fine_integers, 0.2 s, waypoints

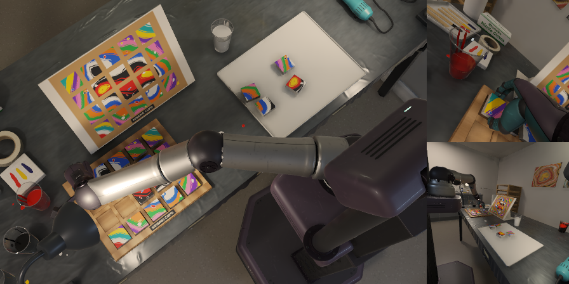R 453 627 40, 0 0 -100, 99 14 0, 45, tips 15 16 124, 24 76 125, 6 77 125, -10 43 56, -22 42 51. Base. Camera -64 463 1448, 29 -17 -94, -51 -86 0
45313,62692,4010,20580,23717,-4,4522,1475,1626,12432,2402,7644,12542,615,7653,12545,-995,4290,5581,-2179,4184,5070,0,0,0

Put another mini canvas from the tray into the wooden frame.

45277,62778,3281,20560,23735,-12,3036,1555,3095,12218,2257,6927,12433,654,6918,12405,-1027,4231,5609,-2142,4184,5066,2,1,0
